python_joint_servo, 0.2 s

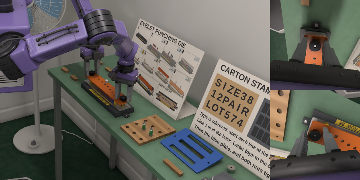R joints 121 17 44 100 -44 -64 27, 484 -82 77, 0 0 -100, -77 63 0, 39. L joints 132 33 35 124 -57 -58 10, 399 155 76, 0 0 -100, 96 28 0, 39. Torso joints 708. Base. Camera 80 -1436 902, 28 83 -49, 96 -27 8
right.servo_j([2.104, 0.303, 0.775, 1.739, -0.765, -1.113, 0.477])
right.gripper.move(0.039)
left.servo_j([2.298, 0.570, 0.620, 2.173, -0.993, -1.009, 0.173])
left.gripper.move(0.039)
torso.move(0.708)
base.move(0.000, 0.000, 0.000)

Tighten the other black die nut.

right.servo_j([2.023, 0.376, 0.877, 1.743, -0.851, -1.212, -0.010])
left.servo_j([2.373, 0.466, 0.537, 2.170, -0.911, -0.896, 0.651])
